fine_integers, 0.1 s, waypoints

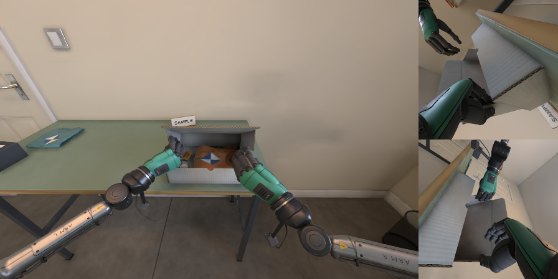R 526 -116 143, 100 -7 2, 6 93 36, 36, tips 15 21 125, 21 72 125, 4 73 125, -13 72 122, -28 74 109. L 615 129 130, 99 6 11, -5 100 -8, 0, tips 16 -38 124, 21 -52 125, 4 -51 126, -12 -51 122, -29 -50 109. Base. Head 0 22. Camera 186 0 442, 83 0 -56, 0 -100 0
52602,-11595,14267,3381,15162,2329,3608,1523,2126,12451,2102,7203,12492,435,7264,12510,-1304,7248,12156,-2773,7438,10946,61547,12907,12959,-1011,14591,-170,0,1560,-3808,12447,2083,-5174,12549,419,-5150,12597,-1231,-5069,12194,-2859,-5002,10899,0,0,0,15,3823

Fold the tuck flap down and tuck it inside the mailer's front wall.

51263,-8976,15995,5753,15294,4241,3521,1536,2119,12398,2099,7209,12490,439,7271,12506,-1301,7285,12148,-2781,7454,10947,61526,12844,13063,-1050,14587,-235,0,1822,-5389,11862,2097,-4774,12393,423,-4759,12367,-1223,-4574,11940,-2761,-4770,10810,-45,-1,0,-11,3843
